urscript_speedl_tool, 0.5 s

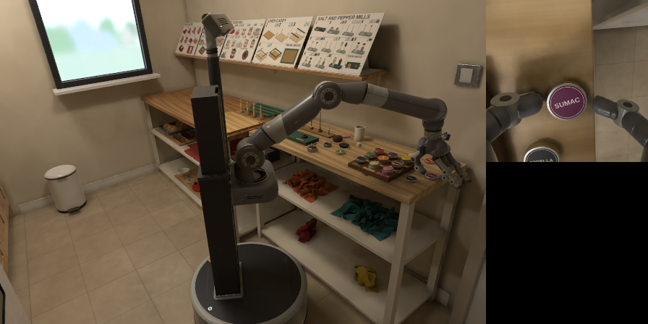R 726 663 1171, 15 99 0, 44 -6 -90, 53, tips 0 -39 161, 30 123 158, 0 37 164, -30 124 157. Base. Camera 675, -3 42 91, 100 8 0

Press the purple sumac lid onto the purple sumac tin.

speedl(in_tool([0.000, 0.000, 0.000, 0.00, 0.00, 0.00]), a=5)
rq_move(189)
set_thumb([0.000, 0.010, -0.008])
set_index([0.000, 0.000, 0.000])
set_middle([0.000, -0.019, -0.007])
set_ring([0.000, 0.000, 0.000])
set_base([0.000, 0.000, 0.000])
